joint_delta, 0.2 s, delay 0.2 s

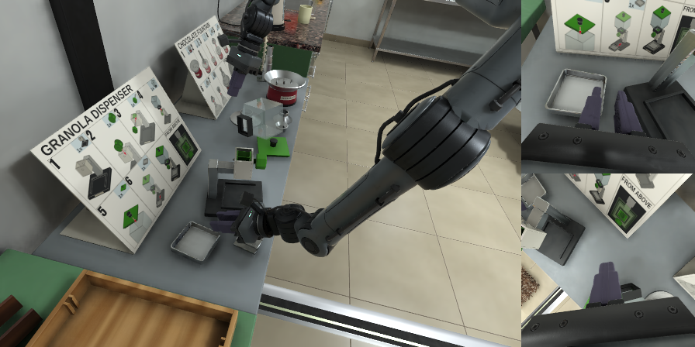R joints 68 21 -89 68 -54 -12 -106, 598 -62 248, 22 28 -93, 81 -58 1, 0. L joints 38 33 -121 53 43 -19 -87, 527 292 63, 86 -17 -48, -20 -98 0, 24. Torso joints 613. Base. Camera 390 758 667, 8 -75 -66, -97 -20 11

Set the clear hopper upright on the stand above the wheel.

R477544518543524503520527 L499499500501501499499500 B500500500
